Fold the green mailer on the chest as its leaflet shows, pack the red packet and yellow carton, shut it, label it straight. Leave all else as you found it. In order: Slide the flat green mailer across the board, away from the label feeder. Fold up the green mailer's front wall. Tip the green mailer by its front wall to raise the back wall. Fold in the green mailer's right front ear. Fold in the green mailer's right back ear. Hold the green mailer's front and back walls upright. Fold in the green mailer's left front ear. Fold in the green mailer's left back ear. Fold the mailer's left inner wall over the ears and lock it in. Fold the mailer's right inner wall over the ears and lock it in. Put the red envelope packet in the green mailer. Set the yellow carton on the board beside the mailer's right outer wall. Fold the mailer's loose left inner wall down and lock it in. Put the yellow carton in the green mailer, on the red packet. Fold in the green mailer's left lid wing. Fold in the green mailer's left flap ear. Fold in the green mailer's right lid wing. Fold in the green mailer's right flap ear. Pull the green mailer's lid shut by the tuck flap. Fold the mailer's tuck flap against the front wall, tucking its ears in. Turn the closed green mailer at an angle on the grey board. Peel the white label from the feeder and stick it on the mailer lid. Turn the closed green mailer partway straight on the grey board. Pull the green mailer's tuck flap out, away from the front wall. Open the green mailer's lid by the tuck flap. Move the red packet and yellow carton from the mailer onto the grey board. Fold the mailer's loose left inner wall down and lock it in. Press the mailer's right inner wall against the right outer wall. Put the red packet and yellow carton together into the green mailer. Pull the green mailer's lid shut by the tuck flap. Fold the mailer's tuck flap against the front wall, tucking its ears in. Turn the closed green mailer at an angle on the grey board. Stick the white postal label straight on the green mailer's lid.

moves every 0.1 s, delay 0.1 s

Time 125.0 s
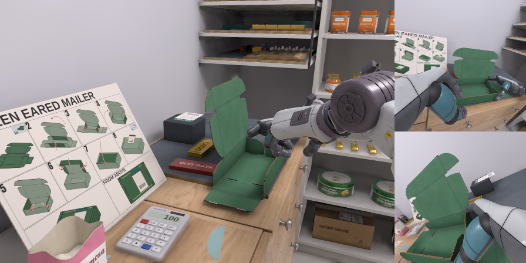C519 R554597493463544418409500541119t520481648i531635650m507631653e712584522 L557568420529575560590500457024t521464653i530420655m506420655e627570288

L494535505
L494533505501500500500
L496529505504500498500
L498523505507500497500
L500521506509499496500
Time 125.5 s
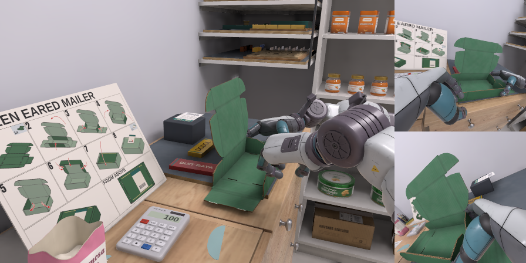C519 R554597493463544418409500541119t520481648i531635650m507631653e712584522 L555583423530572563590499457024t521464653i530420655m506420655e632573290

L501521506510499495500
L502521507510499495500
L499519507510500496500
L490514510509500496500
L480508513508500496500
